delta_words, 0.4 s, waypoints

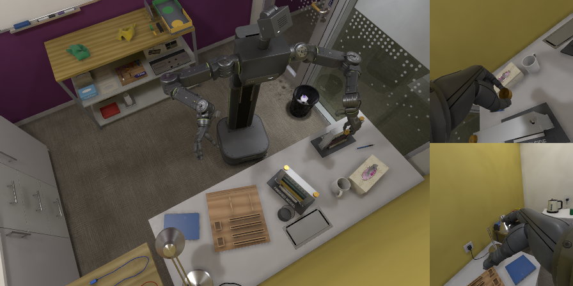R -44 992 434, 45 53 -72, -71 -27 -65, 81, tips 13 -10 103, 18 89 104, 3 90 105, -11 90 102, -24 88 86. L 716 1233 658, -1 100 1, -59 -1 81, 12, tips 13 -23 105, 12 -57 105, 5 -37 56, -8 -35 50, -18 -34 45. Base. Camera 2291, -2 90 43, 100 2 0

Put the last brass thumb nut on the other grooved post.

R left 5 down 3 near 4 tipaway 0 L left 4 up 1 near 3 tipaway 0 close 12t500495499i500506499m500500500r500500500l500500500 B501499500
